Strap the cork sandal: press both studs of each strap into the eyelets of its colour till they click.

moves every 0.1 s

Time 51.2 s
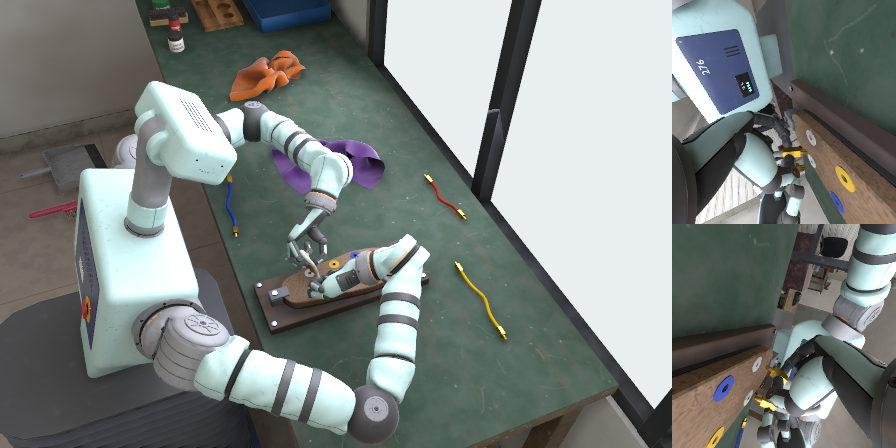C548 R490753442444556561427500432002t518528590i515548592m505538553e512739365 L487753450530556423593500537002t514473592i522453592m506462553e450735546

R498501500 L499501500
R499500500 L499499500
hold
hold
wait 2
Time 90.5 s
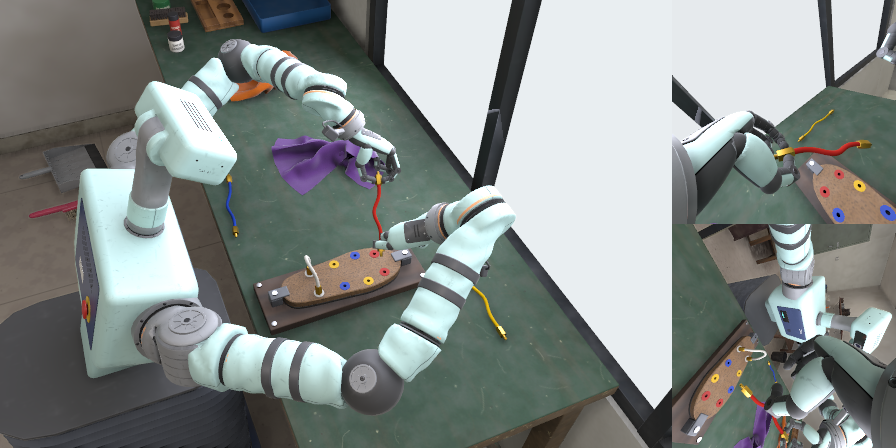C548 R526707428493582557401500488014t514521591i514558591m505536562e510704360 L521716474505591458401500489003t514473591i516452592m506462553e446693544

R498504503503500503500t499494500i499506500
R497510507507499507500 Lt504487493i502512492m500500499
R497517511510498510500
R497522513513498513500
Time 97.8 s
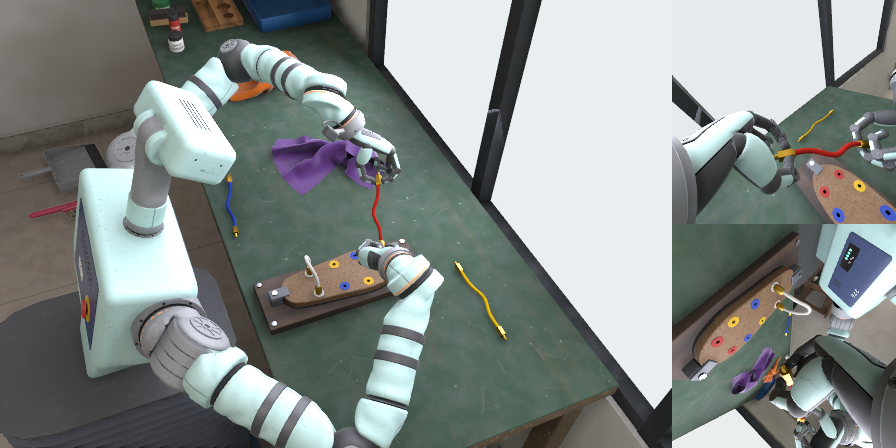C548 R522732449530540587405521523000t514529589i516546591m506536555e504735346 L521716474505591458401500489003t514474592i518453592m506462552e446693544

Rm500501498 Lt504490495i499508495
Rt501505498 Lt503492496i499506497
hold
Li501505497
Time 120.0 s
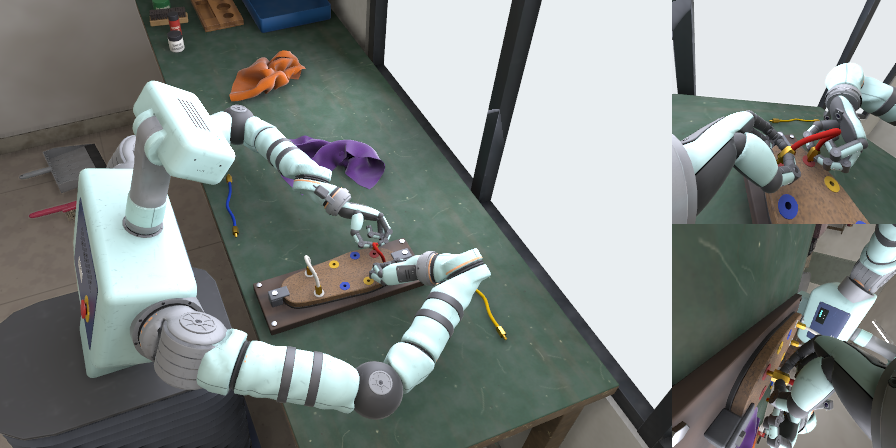C548 R523756455469553579407499464002t513528591i515547593m505538553e514736374 L521755465523546414403500475002t516472591i515452593m506462552e440743552

L500500499
hold
L500499499
hold
L500499497
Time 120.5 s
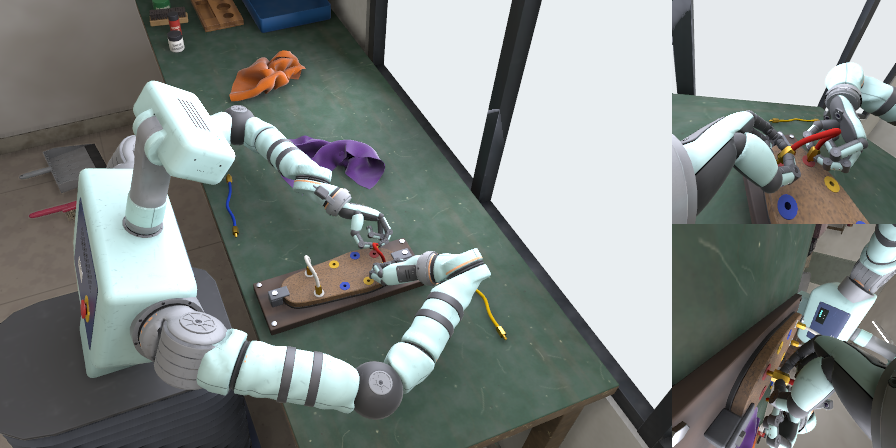C548 R523756455469553579407499464002t513528591i515547593m505538553e514736374 L521755465523546414403500475002t516472591i515452593m506462552e440743552

L500500496
L499500495
L499500495
hold
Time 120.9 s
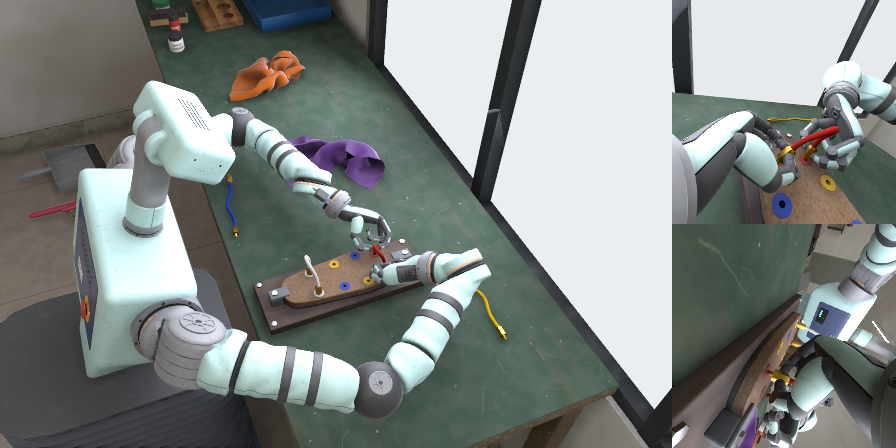C548 R523756455469553579407499464002t513528591i515547593m505538553e514736374 L521755463523546414403500475002t516472591i515452593m506462552e441744551

hold
L500499499
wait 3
L500501499t499490496i503514490
Rt503511494i503486490 L500503499
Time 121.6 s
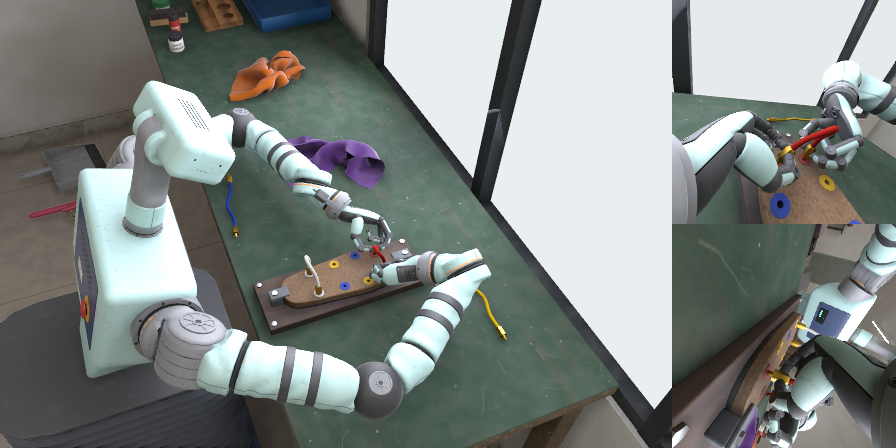C548 R523756455469553579407499464002t513528591i515547593m505538553e514736374 L521755463523546414403500475002t516472591i515452593m506462552e441744551

L500504499
L500504499499500500500
L500502502497500499500
L499501505495500499500
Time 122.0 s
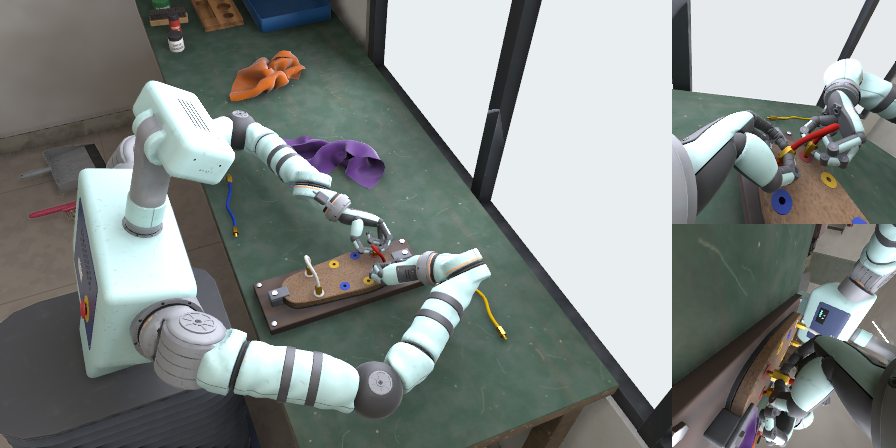C548 R523756455469553579407499464002t513527591i516547593m505538553e514736374 L521757463523544413403500475002t516472591i516452593m506462552e440746551

L499501505494500499500
L500501505493500498500
L499501505493500498500
L499502506494499499500
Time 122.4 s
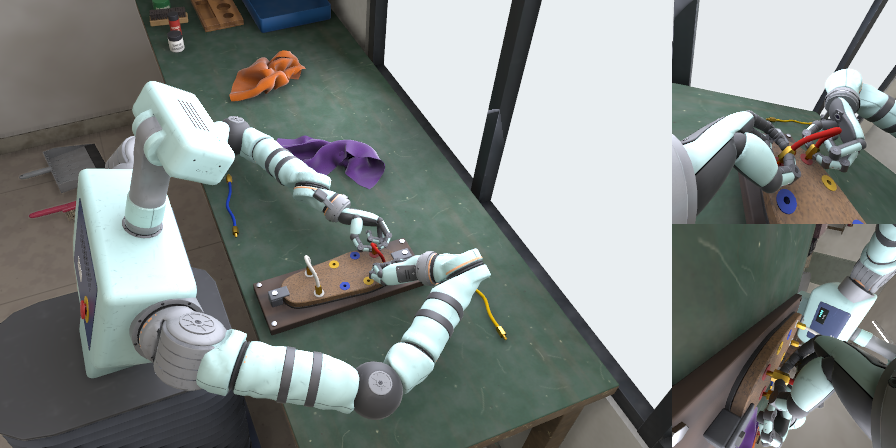C548 R523756455469553579407500464002t513527591i516547593m505538553e514736374 L520757464523534409403500475002t516472591i516452593m506462552e437751551

L499502505496499499500
hold
hold
hold
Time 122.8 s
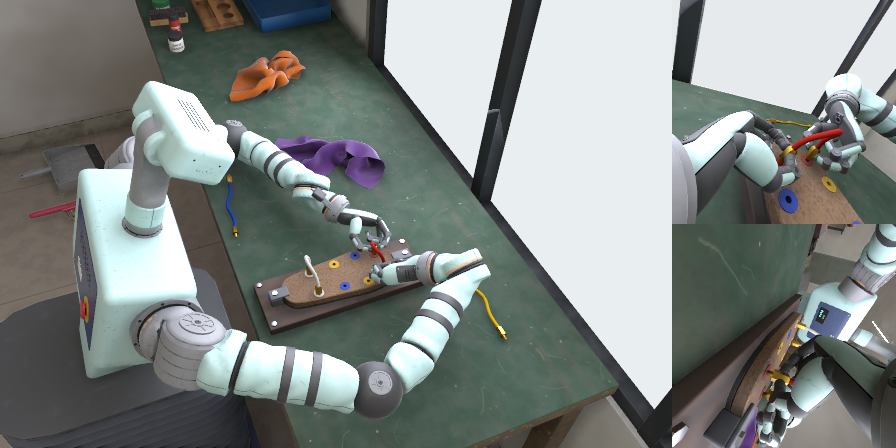C548 R523756455469553579407500464002t513527591i516547593m505538553e514736374 L520757465524531408403501475003t516473591i516452593m506462552e435753551

hold
hold
hold
R502502499t504514494i504484488 L500502505t499486493i503515487
Rt504520488i505478481 L500503506t500479487i504520481m500500501
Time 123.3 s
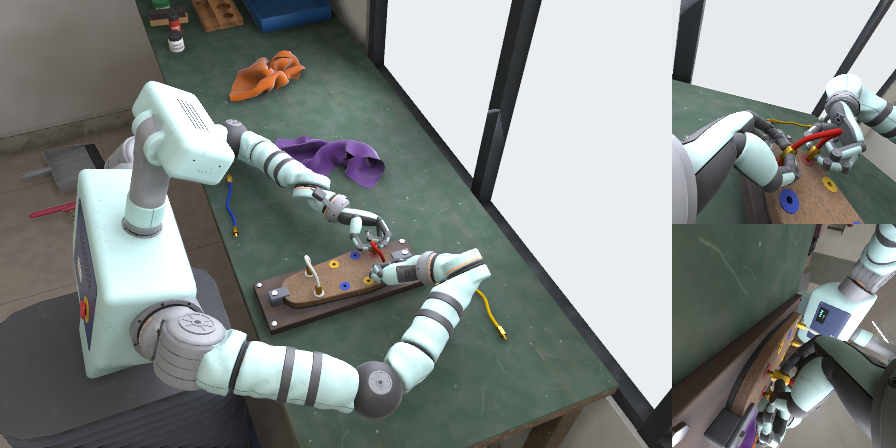C548 R523756455469553579407500464002t513527591i515547593m505538553e514736374 L520757465524531408403501475003t516473592i516452593m506462552e435753551

R503504498t505522487 L500504506t500478486i504521480
R503505498i506478480 L500506506500500501500i505521480
R503507499500500499500t505522485i506478482 L500508506
R503509499 L500509505t501478484i504521483m500500499
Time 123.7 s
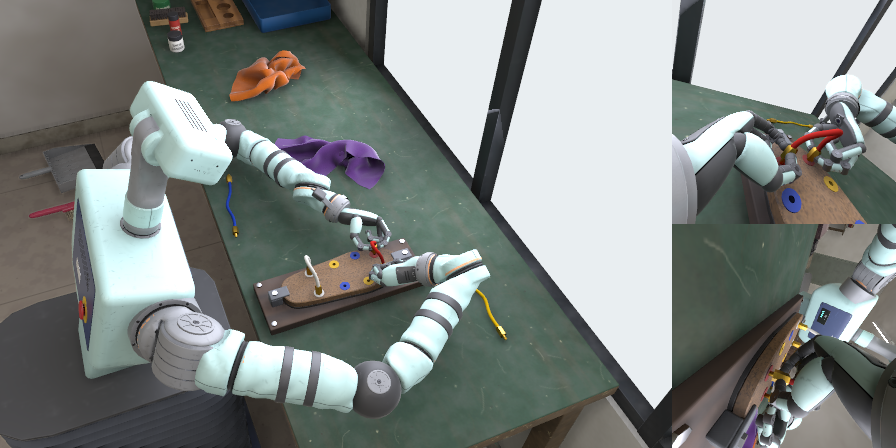C548 R523757455469552579407500463001t512528591i515547593m505538553e514736375 L521757465524531408403501475002t518472592i516452593m506462553e435752551

R503509498 L500511505
R503509499 L500511506
R503508499 L499510506
hold
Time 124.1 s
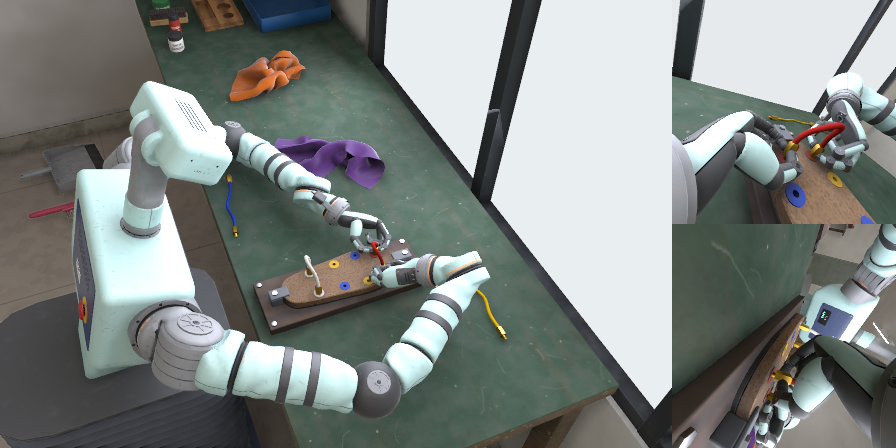C548 R523758455469552579407500463001t510529590i515547593m505538553e514737375 L520760465524531408403501475001t520471591i516452594m506462552e435754551

hold
hold
hold
hold
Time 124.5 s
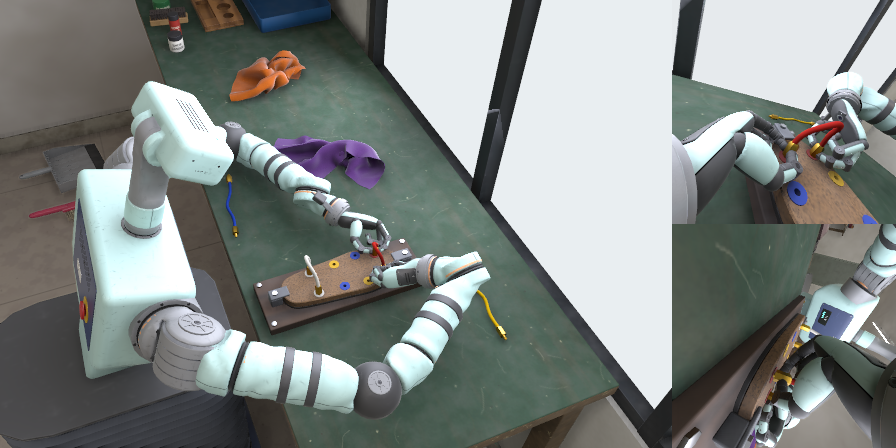C548 R523759455469552579407500463001t511529590i515547593m505538553e514737375 L521760465524531408403501475001t520471592i516452594m506462552e435754551

R504505500
R506506501
R506506501
R506507501
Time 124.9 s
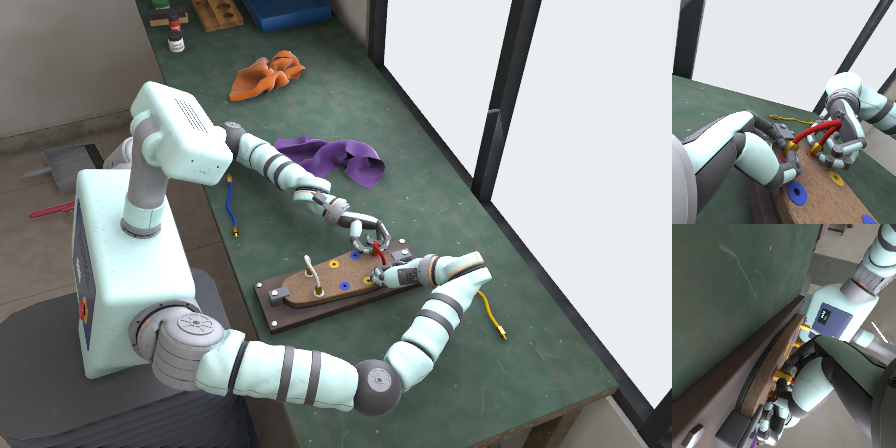C548 R524759456468552579407500463001t512530590i515549594m505538553e514736376 L520760465524531408403501475001t519471592i516452594m506462552e435754551

hold
hold
hold
hold
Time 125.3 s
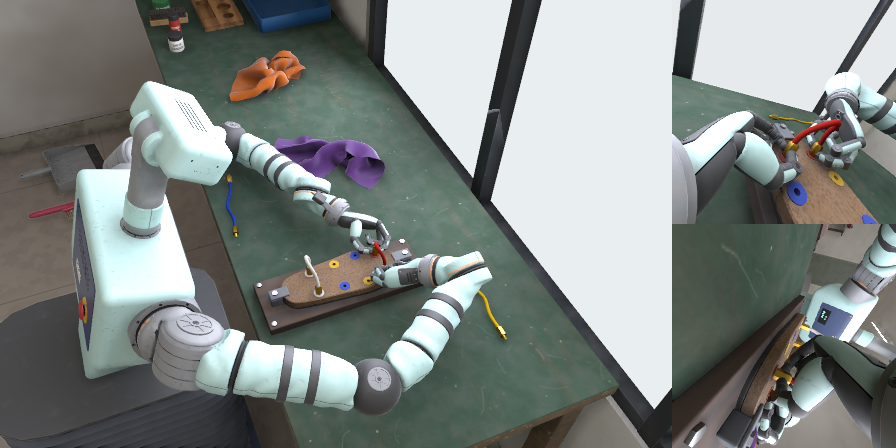C548 R524759456468552579407500463001t512530590i515549594m505538553e514736376 L520760465524531408403501475001t519471592i516452594m506462552e435754551

hold
R501503500t503511494i503485492 L500500502t499488493i502513492
R499500500t499500500i500499500 L500499500t500499500i500501500
R499500500t500499500i500501500 Lt500501500i500499500
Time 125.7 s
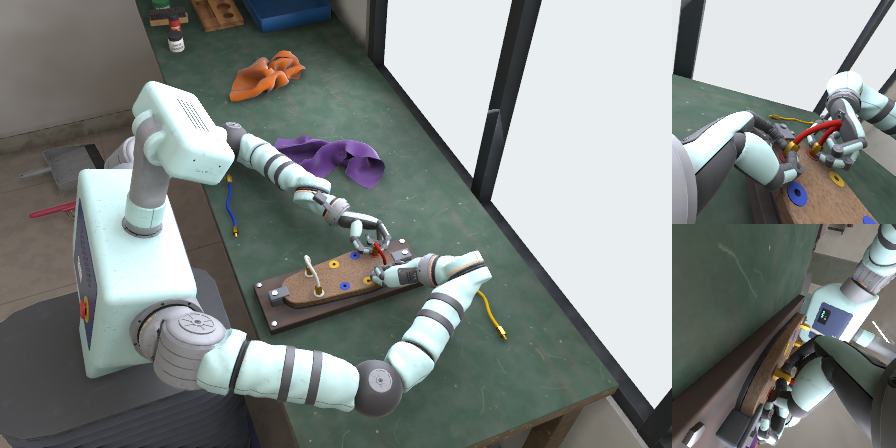C548 R524759456469553579407500463001t513530590i515549594m505538553e514736375 L521760465524531408403500475002t520472592i516452594m506462552e435754551

R499500500t500498500i500502500 Lt500501500i499497500
R499498498i500502500 L498498500t500502499i500496500
R500496496t500497500i500502500 L498496502t500502499i500496500
R502492491t500494500i499506498m500499503 L497494506t497506499i499493499m500501504
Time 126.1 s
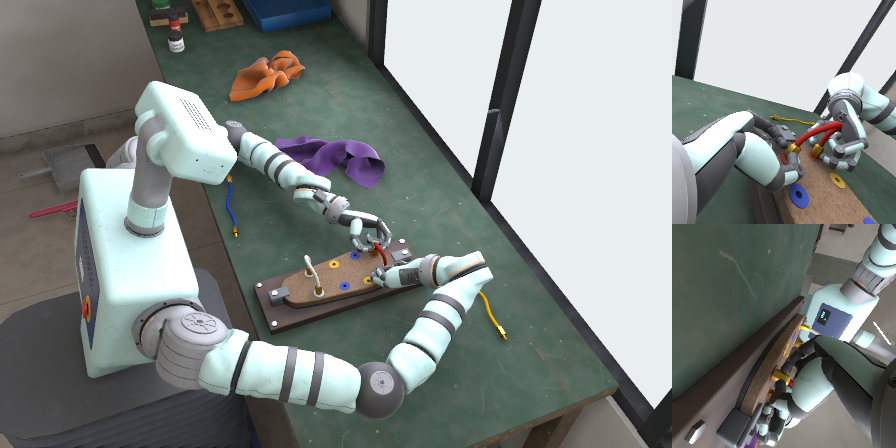C548 R525758455469553579407500464006t512527590i515553594m505538553e514736374 L521759466524531408403500475007t520475591i516448594m506462552e434754551

R503487486t501497500i500502498m500499505 L496493508t496501499i499498498m500501505
R504484485t501494500i499505498m500499506 L497494506t496505499i499495498m500500505
R504483486t501496500m500500505 L498496503t497503500i499496499m500500505
R503487490t501497500i500503500m500500504 L498498502t498503500m500500505
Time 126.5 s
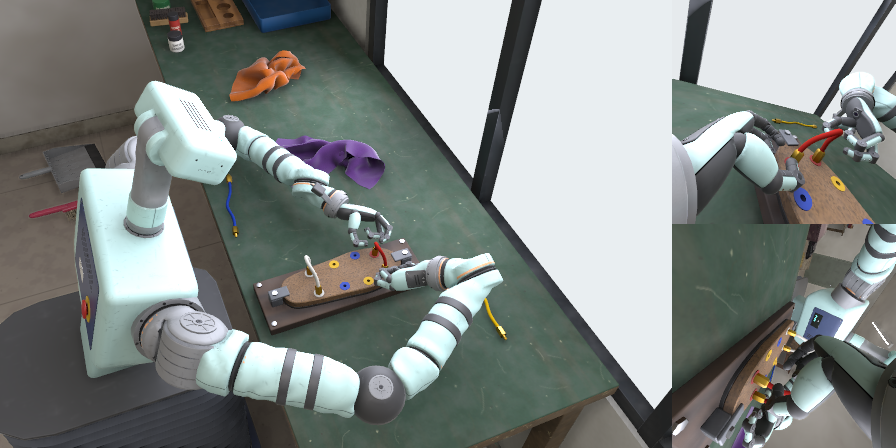C548 R527751448469553579407500464014t513521590i514558592m505537560e514732370 L520757469524531408403500475014t515479591i514442592m506463559e433751553

R501492494i500501500m500500503
hold
hold
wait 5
R499500500
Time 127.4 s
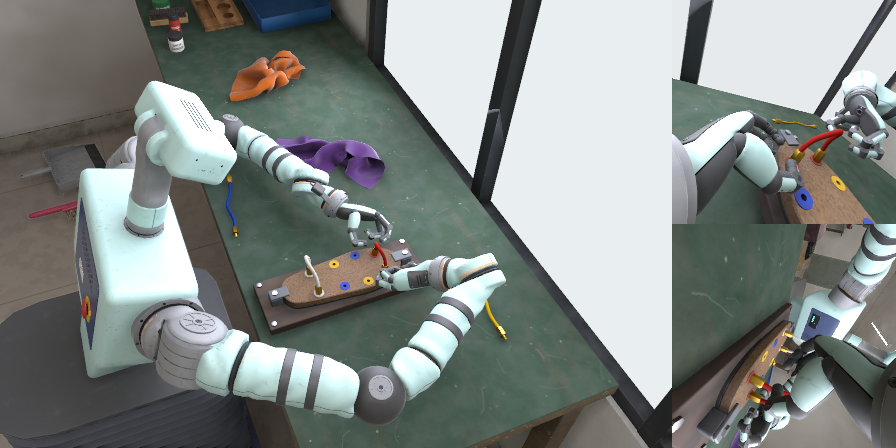C548 R527750447469553579407500464014t514520590i514559592m505537562e514731369 L520757469524531408403500475015t515480591i514441592m506463562e433751554

L498499500
Lm500500501
hold
hold
R499497499 L498496502
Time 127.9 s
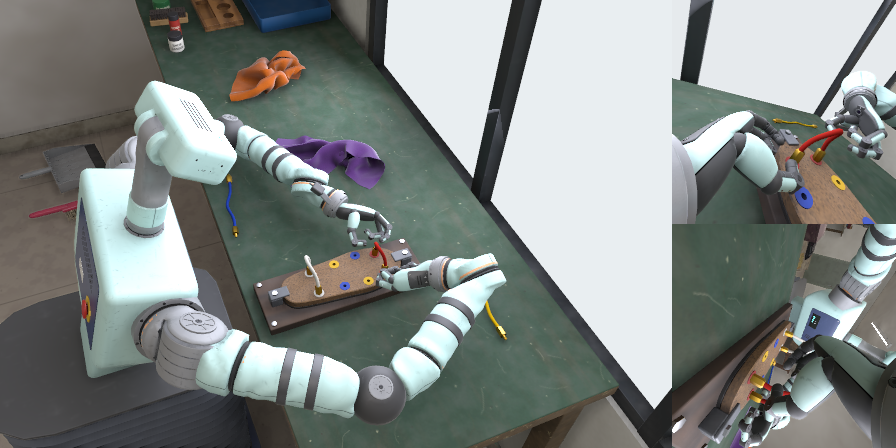C548 R528751447469553579407500463014t514520590i514559592m505537562e514731369 L519757469524531408403500475015t515480591i514441592m506463563e432751554

R500495498 L497492507
R500491495 L494483517
R501486492 L491474526500499501500
R501479488 L487468528499497504500e483460519
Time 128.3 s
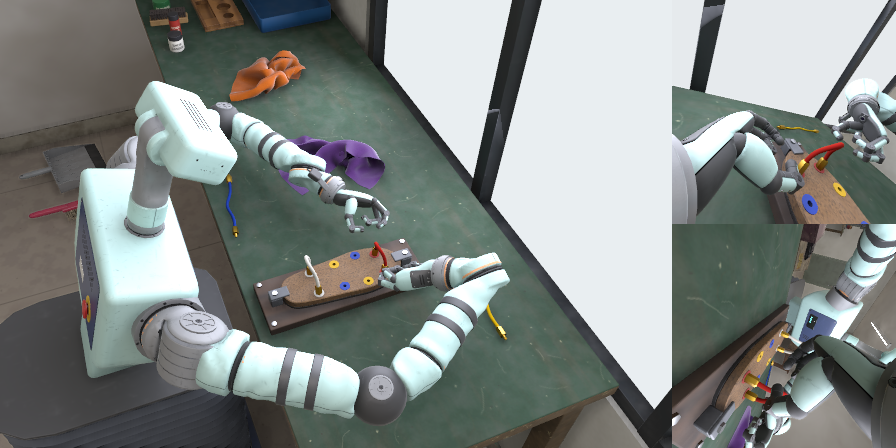C548 R529747445469553579407500464014t514520590i514559592m505537562e514729368 L518751476524531408403499474015t515480591i514441592m506463563e429743559

R500474486499501500500 L483468525498494508500e481461517
R497470485497503500500 L479470517496490514500
R493469485495504500500 L476473509495486519500
R488467485494505499500 L474475504495483522500
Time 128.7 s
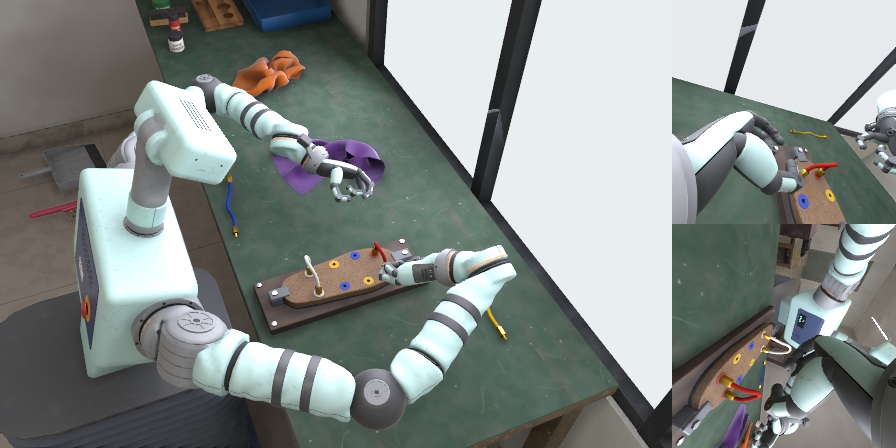C548 R528737440472555578406499467014t514520590i514559592m505537562e513723363 L511739484530532410409483463015t515480591i514441592m506463563e421728565

R483467486493507498500 L473477502494482524500
R480467487492508498500 L472479502494482524500
R478467486491509499500 L473480502494482524500
R477469486490509499500 L473482502494482525500
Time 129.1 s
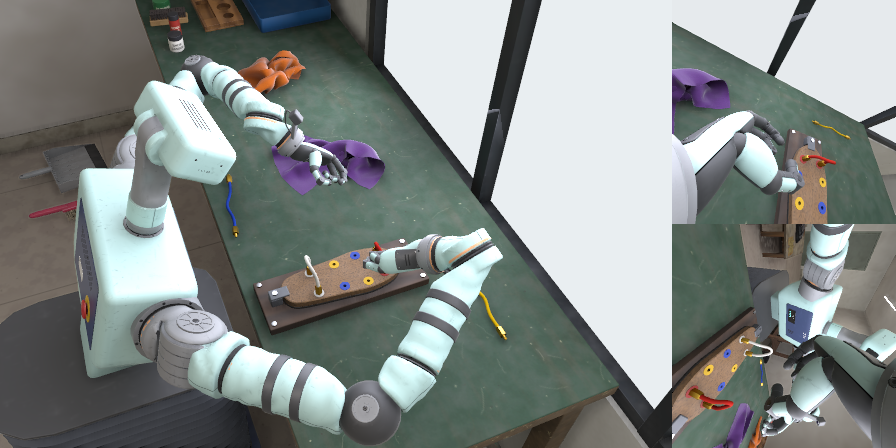C548 R520721433484566573402499480014t514520590i514559592m505537562e510716354 L498729487543538418438447443015t515480591i514441592m506463563e419715565

R476472485489509499500 L473485502494482525500
R476474485489510498500 L473488502494482525500
R477477485490510498500 L474490502494482525500
R480483487492508499500 L474493502494482525500
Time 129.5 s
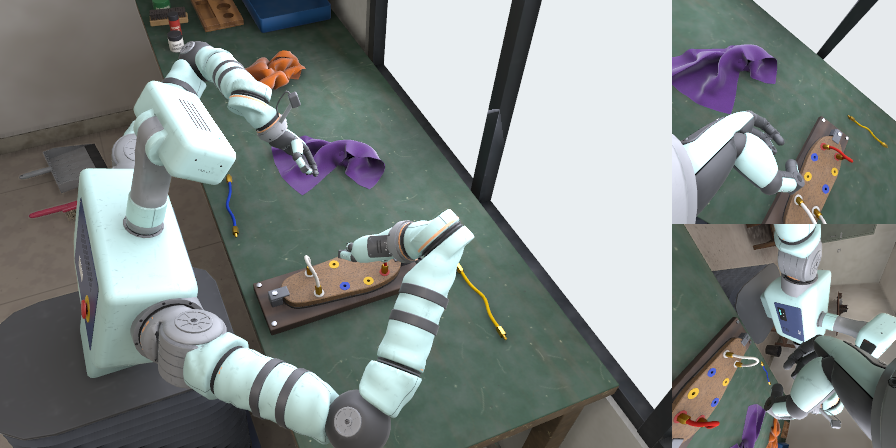C548 R511711426497578563400500495014t514520590i514559592m505537562e505709347 L487725488549548427479425437015t515480591i514441592m506463563e421705564

R484488491493506500500 L474497502494482525500
R490492495496503500500 L474501502494482525500
R495495497498501500500 L474504503494482525500
L474507503494482525500
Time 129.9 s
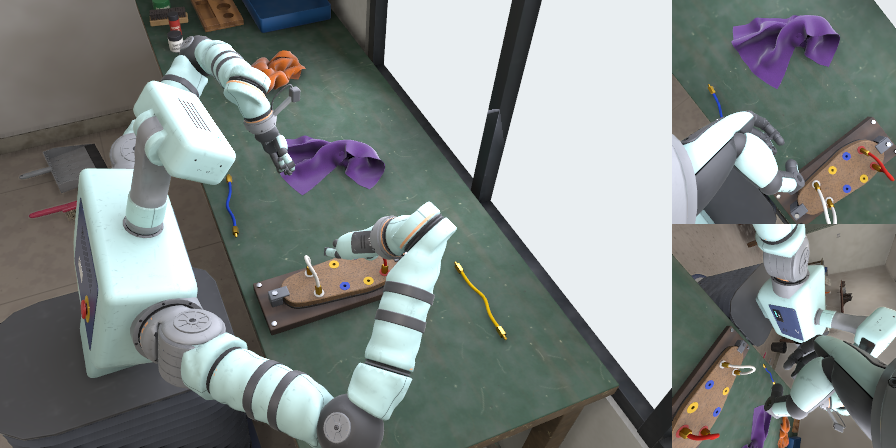C548 R507707423501582557400500501014t514520590i514559592m505537562e503706344 L476726490549560436525421445015t515480591i514441592m506463563e422701562

L474510502494482525500
L474514502494482525500
L474518502494482525500
L475521503494482525500
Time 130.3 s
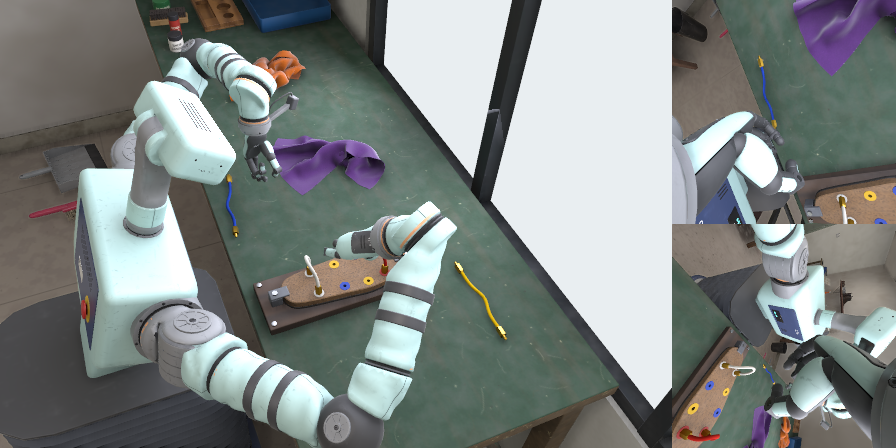C548 R507707423500582557400500501014t514520590i514559592m505537562e503706344 L464732492541571443565433464015t515480591i514441592m506463563e422704563

L474523503494482525500e490514506
L474525503494482524500
L474527503494482524500
L474529503493482524500
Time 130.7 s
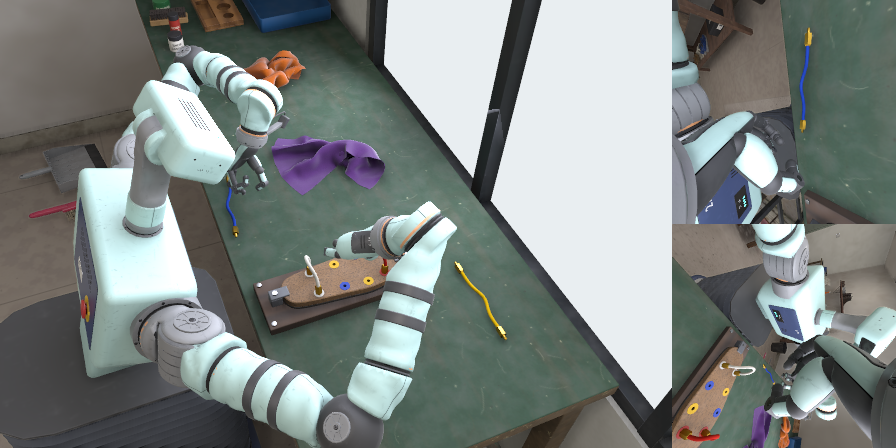C548 R507707423500582557400500501014t514520590i514559592m505537562e503706344 L453744493529579446592461492015t515480591i514441592m506463563e415711566

L476530504494482524500
L477528504495484522500
L479525503495486519500
L486517501497491513500
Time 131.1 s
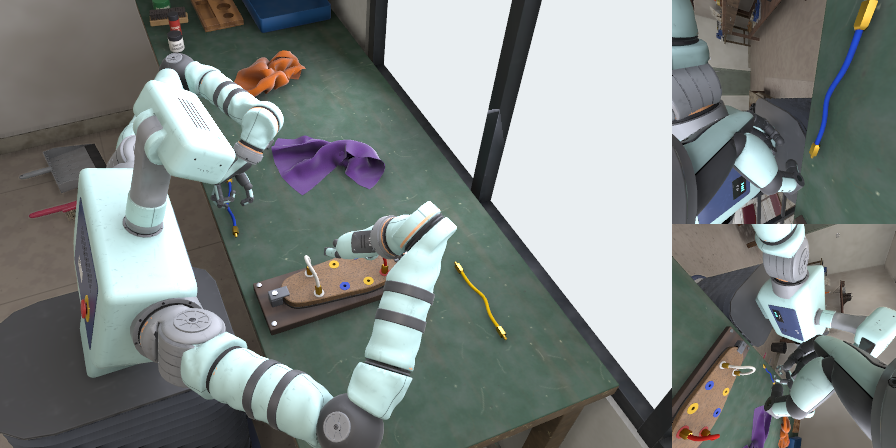C548 R507707423500582557400500501014t514520590i514559592m505537562e503706344 L443757495516582444598494518015t515480591i514441592m506463563e405717569

L492508500499495507500
L497502500
hold
hold
hold
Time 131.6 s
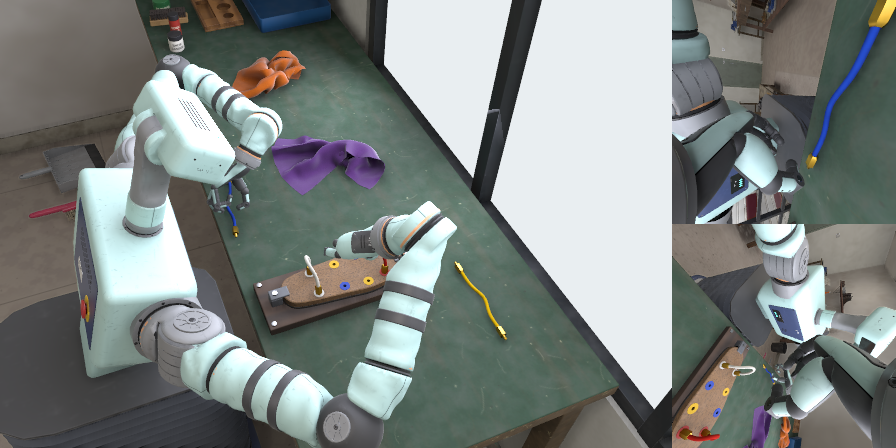C548 R507707423500582557400500501014t514520590i514559592m505537562e503706344 L441759495513582444597500522015t515480591i514441592m506463563e404718569

hold
L499501499
L500504497
L501510494500501500500
L502515492500502500500
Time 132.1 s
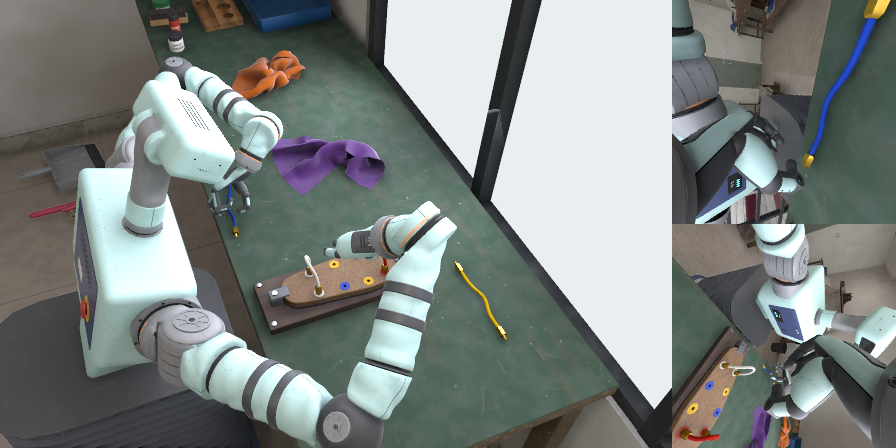C548 R507707423500582557400500501014t514520590i514559592m505537562e503706344 L441761494513582444598500522015t515480591i514441592m506463563e405720569

L502517491
L502516491500501500500
L501513492
L501509494
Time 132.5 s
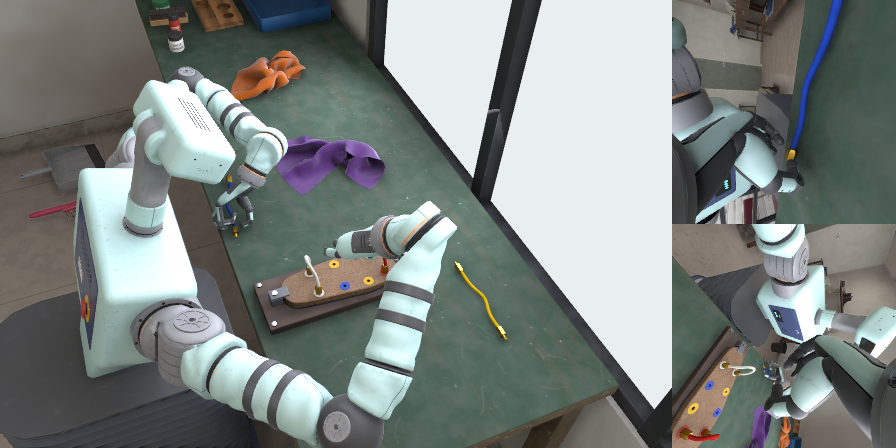C548 R507707423500582557400500501014t514520590i514559592m505537562e503706344 L442770490511582444598500520015t515480591i514441592m506463563e410727568

L500505496
hold
L499500499
Lt500497500i500503500
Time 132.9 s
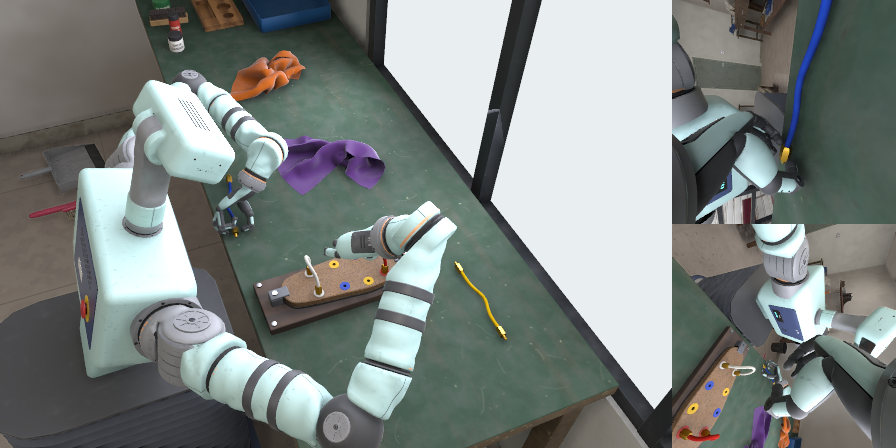C548 R507707423500582557400500501014t514520590i514559592m505537562e503706344 L443771489511582444598500520015t514480590i514441591m506463563e411728568

Lt500495500i500505500
Li501505500
Li501505500
Li501505500
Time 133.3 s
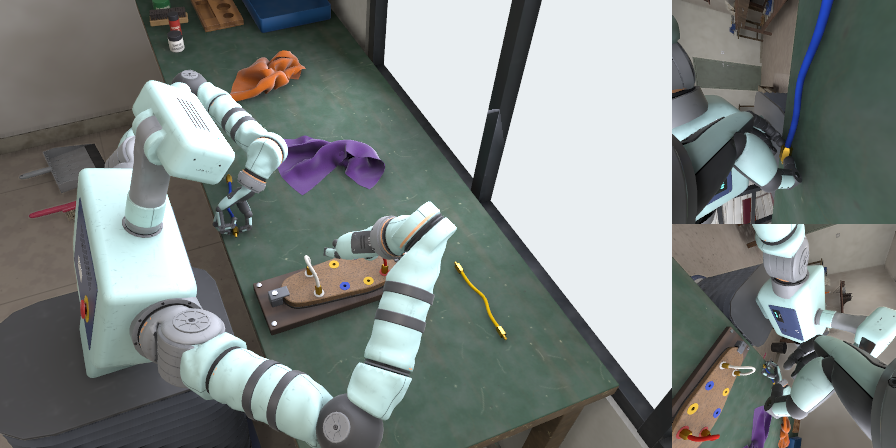C548 R507707423500582557400500501014t514520590i514559592m505537562e503706344 L443771489511582444598501520008t514475590i515446591m506463563e411728567

hold
Lt500498500i500505500
hold
Lt500497500i500504500
Lt500500499i500502499
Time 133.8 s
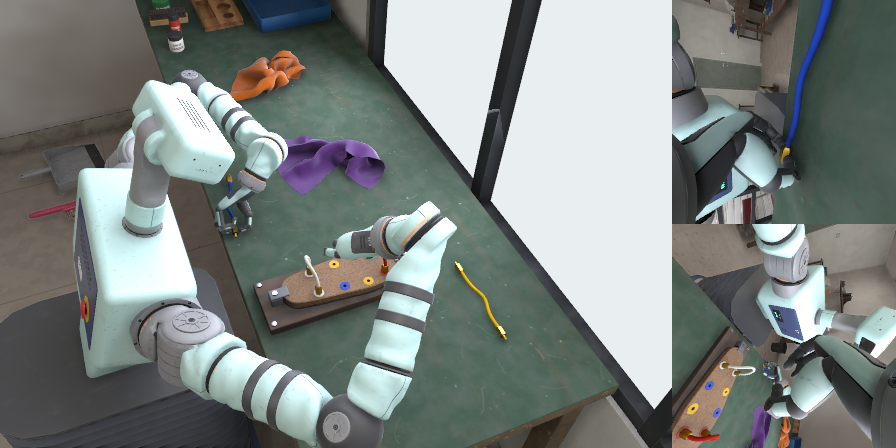C548 R507707423500582557400500501014t514520590i514559592m505537562e503706344 L442771489511582444598501520004t514474590i515449591m506463563e411728567

L500500500t501495497i501505497m500500498
Lt502491495i502509495m500500497
Li502509495
Lt502490496i502510496m500500497
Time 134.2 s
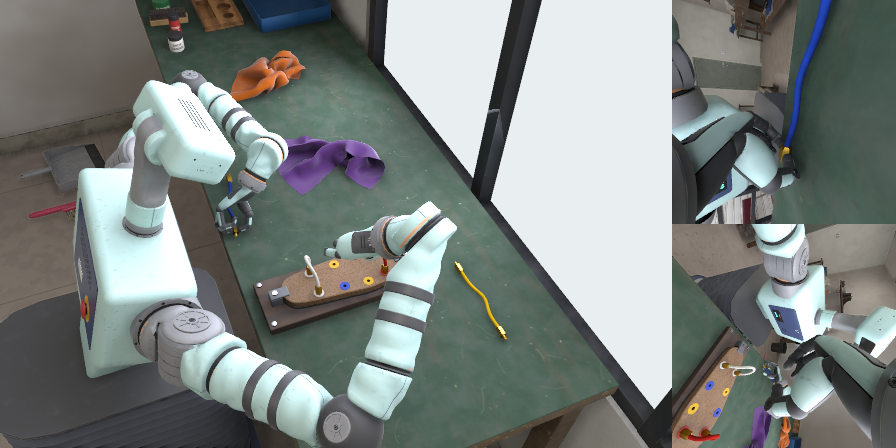C548 R507707423500582557400500501014t514520590i514559592m505537562e503706344 L443771489511582444598500520003t515472589i516451590m506463560e411728567

Lm500500497
Lt501490496
Li501510495m500500497
hold
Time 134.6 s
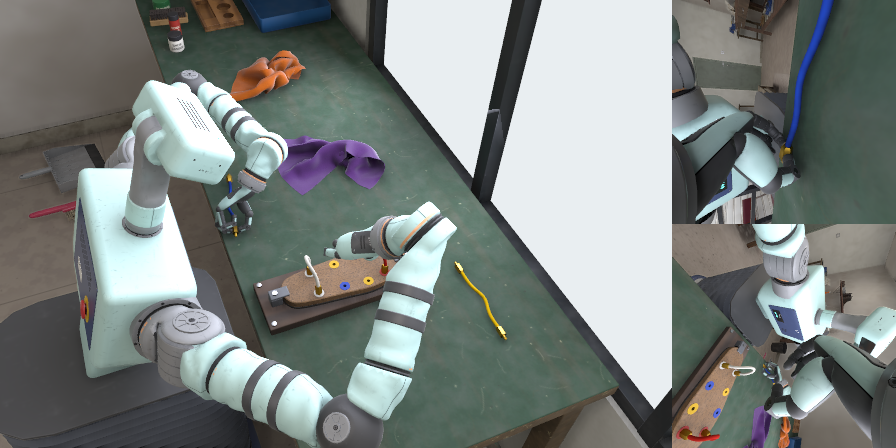C548 R507707423500582557400500501014t514520590i514559592m505537562e503706344 L443771489511582444598500520002t515472590i517451591m506463557e411728567

hold
L500499500t501489495m500500498
L500498500
L499495500
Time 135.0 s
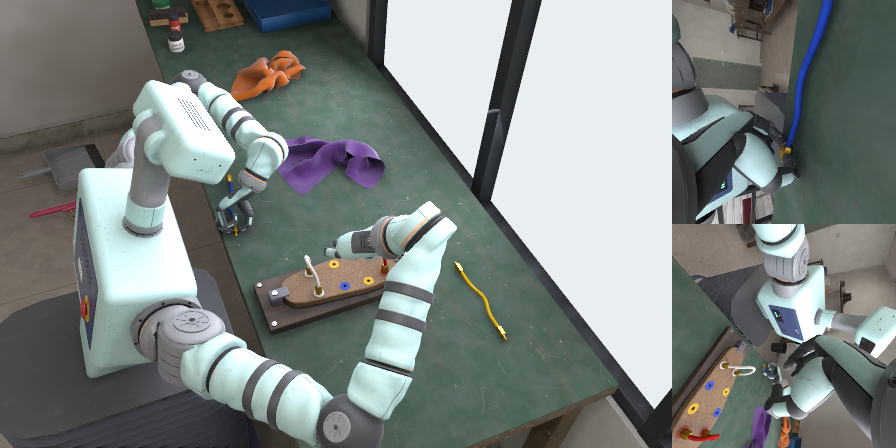C548 R507707423500582557400500501014t514520590i514559592m505537562e503706344 L443771489511582444598500520002t515472590i517451591m506463554e411728567

L499491500t501493497i500507497m500499498
L499485500t500496498i499504498
L499479499500501499500
L500474499500503499500
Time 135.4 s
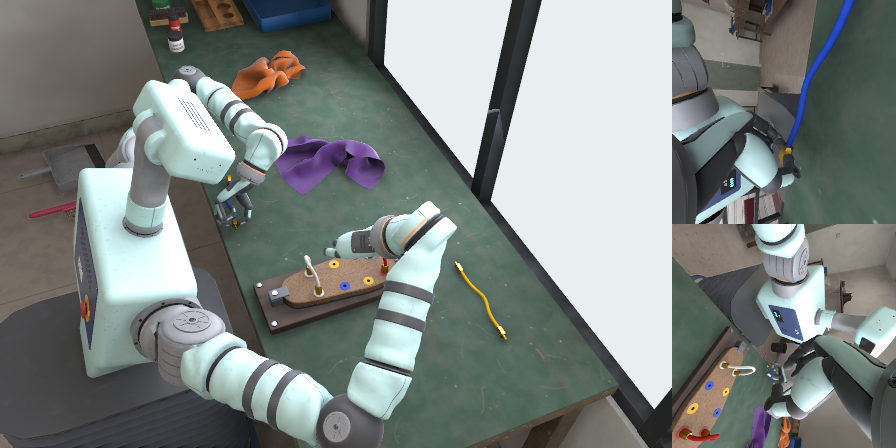C548 R507707423500582557400500501014t514520590i514559592m505537562e503706344 L443764489511582444598499519003t515473590i515451591m506462552e411725568

L502471499500504499500i501504499
L505469498500507497500t501494498i501505499
L507468498500511496500t501493497i501506498
L509470497500514494500t501492496i501507496
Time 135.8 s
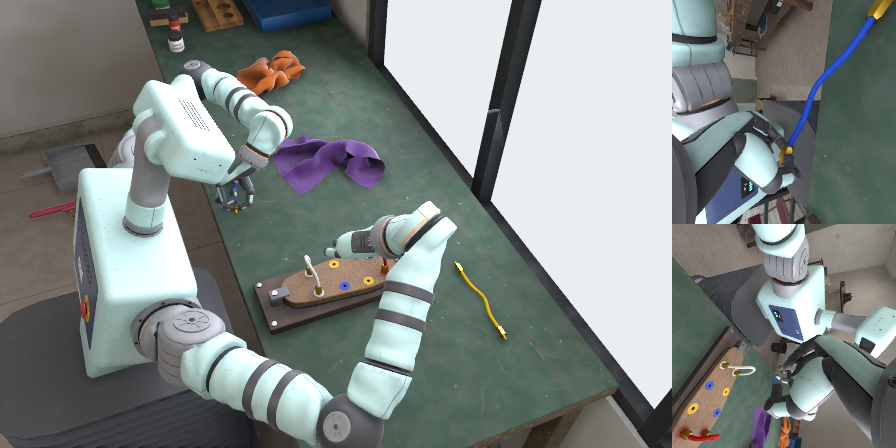C548 R507707423500582557400500501014t514520590i514559592m505537562e503706344 L446751489508582443600494506003t515473590i515451592m506462552e417721566

L511474496500517493500t501491496i502508495
L514477496501520492500t501490495i502509495
L516480496501522491500t501489495i502510495
L516483495501524490500
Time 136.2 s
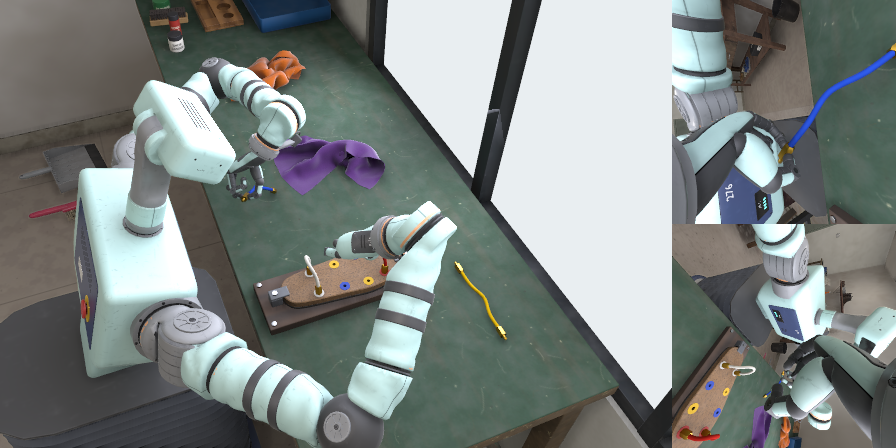C548 R507707423500582557400500501014t514520590i514559592m505537562e503706344 L452741487500582442595482474002t515472590i518452591m506462552e430715561

L517485495501525489500t501488495i500510495
L517485495501525489500
L517486495501525489500
L517487495501525489500
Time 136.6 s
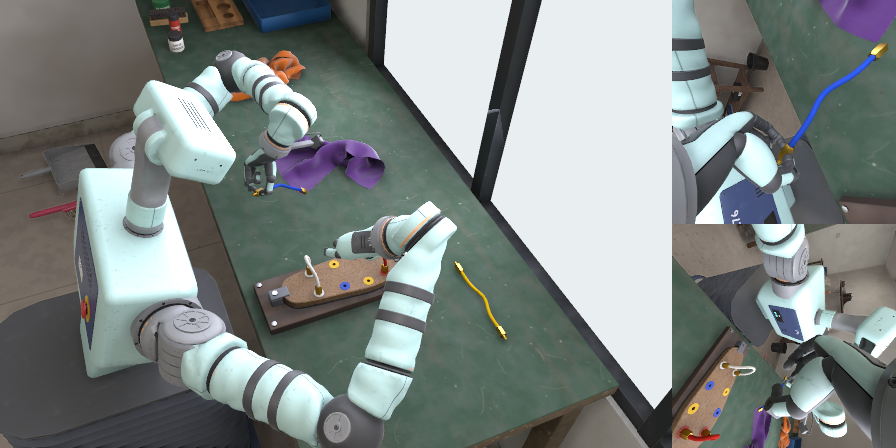C548 R507707423500582557400500501014t514520590i514559592m505537562e503706344 L460736485491583445574469441002t515472590i515452592m506462552e441706554

L517487496501525489500
L517487496501525488500
L517488495501526488500
L517489496501526489500
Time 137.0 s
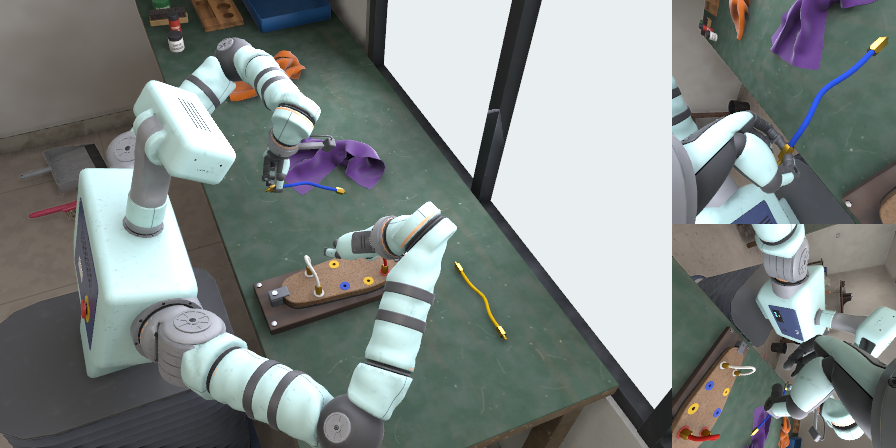C548 R507707423500582557400500501014t514520590i514559592m505537562e503706344 L468731483485586451540460417002t515472590i515452592m506462552e445693546

L517489496501525489500
L517489496500525489500
L516490496501525489500
L517491496501525488500
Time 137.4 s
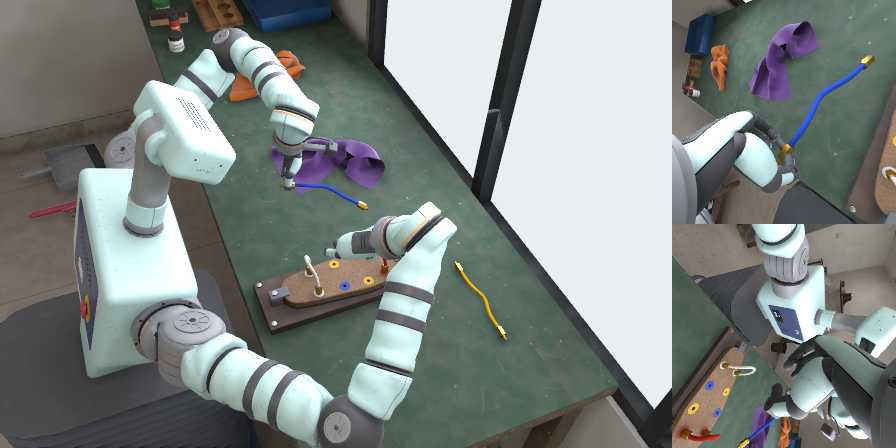C548 R507707423500582557400500501014t514520590i514559592m505537562e503706344 L475727482481589458505458409002t515472590i515452592m506462552e445684541

L517492496501525488500
L517492496501525489500
L517492496501525489500
L517493496500525489500
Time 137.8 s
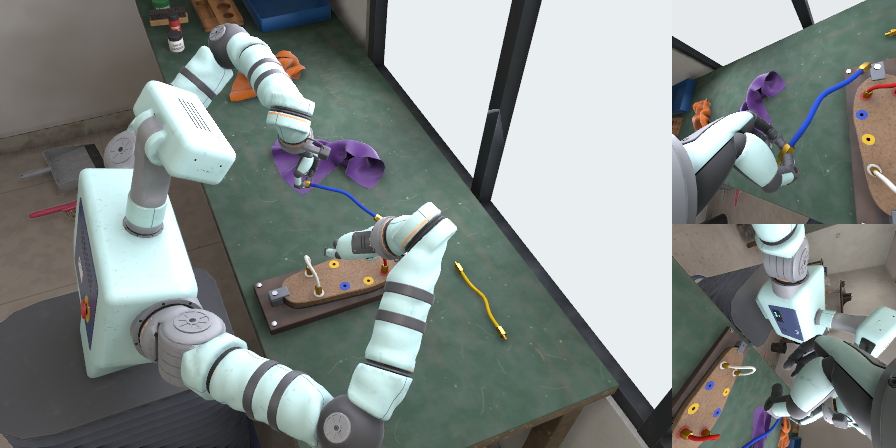C548 R507707423500582557400500501014t514520590i514559592m505537562e503706344 L484724480482593468459463417002t515472590i515452592m506462552e444680538

L517494496500525489500
L517495496501525489500
L517495496501525488500
L517495496500525488500
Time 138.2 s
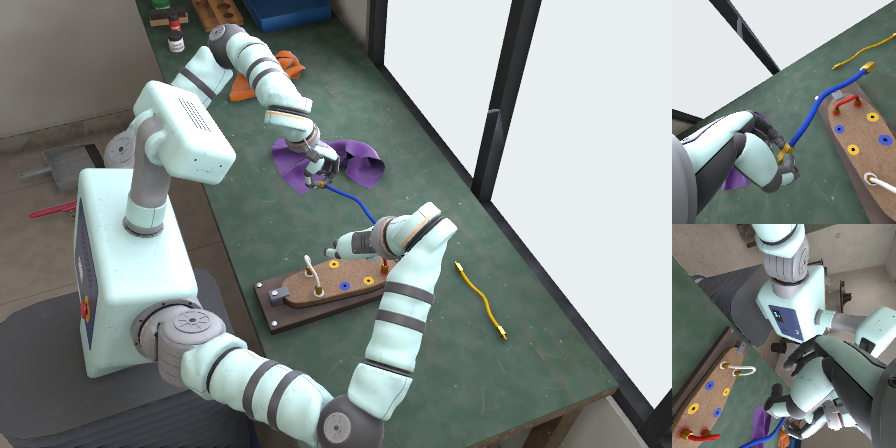C548 R507707423500582557400500501014t514520590i514559592m505537562e503706344 L493723478486596475425473440002t515472590i515452592m506462552e444681539

L517496497500525489500
L517497497501525489500
L516497496501524489500
L514497496500522490500
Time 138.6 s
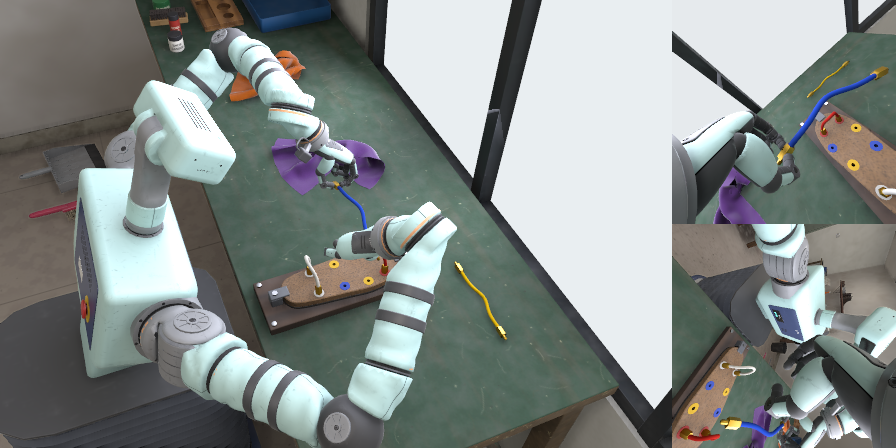C548 R507707423500582557400500501014t514520590i514559592m505537562e503706344 L500722476492598480406486468002t515472590i515452592m506462552e444685542

L513496497500520491500
L511497498500517493500
L509498498500514494500t500492496i501508496
L506498499500510495500t500495498i501505498
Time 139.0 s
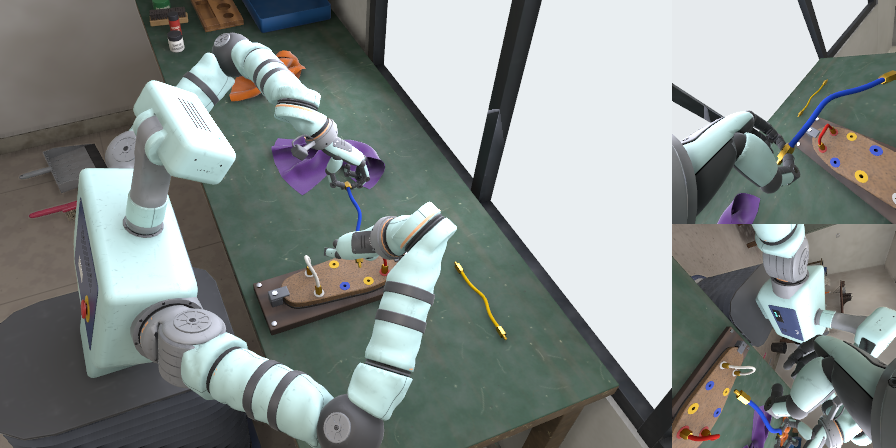C548 R507707423500582557400500501014t514520590i514559592m505537562e503706344 L506721475498598483400497496002t515472591i515452592m506462552e444689545

L504499499500507497500
L502498499500504498500i501505497
hold
L499498500499501499500
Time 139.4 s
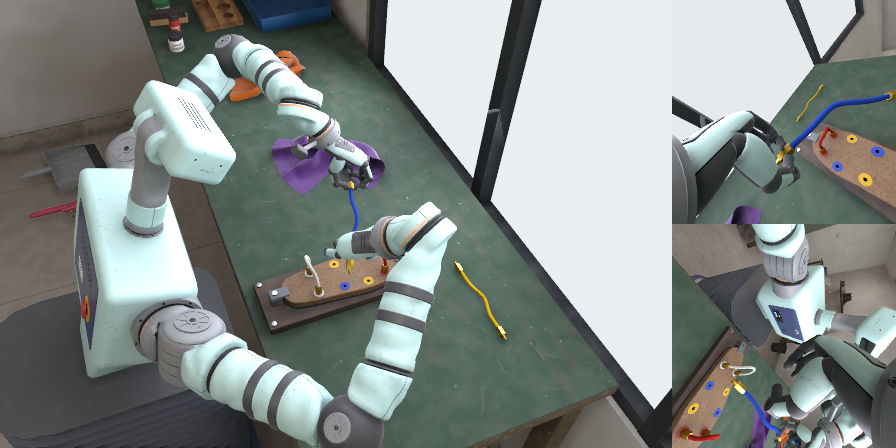C548 R507707423500582557400500501014t514520590i514559592m505537562e503706344 L507721475500599483400500501003t515473591i515452591m506462552e444690545

hold
L499499501500500500500
hold
hold
